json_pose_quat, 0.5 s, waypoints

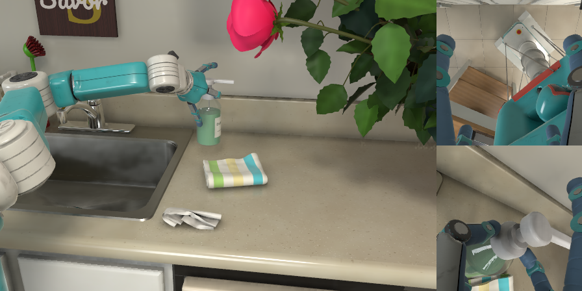R 277 -809 194, 37 -80 -47, -91 -41 -2, 31, tips 0 -21 123, 76 0 122, 0 23 123, -81 0 120. L 288 -42 328, 0 0 -100, 0 -100 0, 126, tips 0 73 123, 73 0 123, 0 -73 123, -73 0 123. Camera -657 -147 578, 73 -54 -42, -60 -80 0
{"right": {"position": [0.277, -0.809, 0.194], "rotation": [0.274, 0.717, -0.471, 0.436], "gripper": 0.031, "thumb": [0.000, -0.021, 0.123], "index": [0.076, 0.000, 0.122], "middle": [0.000, 0.023, 0.123], "ring": [-0.081, 0.000, 0.120]}, "left": {"position": [0.288, -0.042, 0.328], "rotation": [0.000, 1.000, 0.000, 0.000], "gripper": 0.126, "thumb": [0.000, 0.073, 0.123], "index": [0.073, 0.000, 0.123], "middle": [0.000, -0.073, 0.123], "ring": [-0.073, 0.000, 0.123]}}

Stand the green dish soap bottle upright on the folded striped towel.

{"right": {"position": [0.182, -0.797, 0.193], "rotation": [0.291, 0.698, -0.498, 0.424], "gripper": 0.016, "thumb": [0.000, 0.000, 0.111], "middle": [0.000, -0.004, 0.107], "ring": [-0.084, 0.000, 0.117]}, "left": {"position": [0.288, -0.042, 0.327], "rotation": [0.001, 1.000, 0.001, 0.000]}}
